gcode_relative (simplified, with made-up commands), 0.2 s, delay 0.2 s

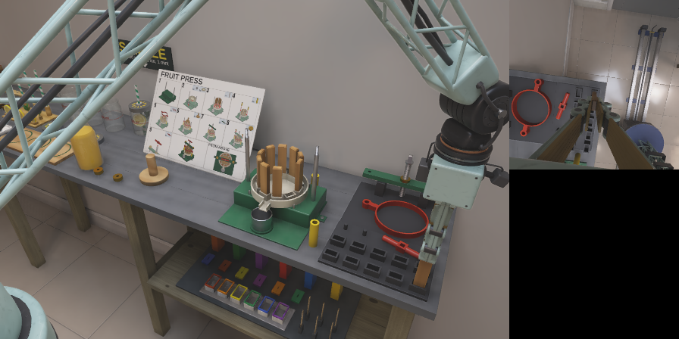R 635 -613 128, 0 0 -100, -100 0 0, 11. Camera -55 -586 737, 72 41 -56, 48 -88 -2

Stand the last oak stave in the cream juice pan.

G91 G1 X6.9 Y25.5 Z35.8 A0.0 B0.2 C3.7 S8.5
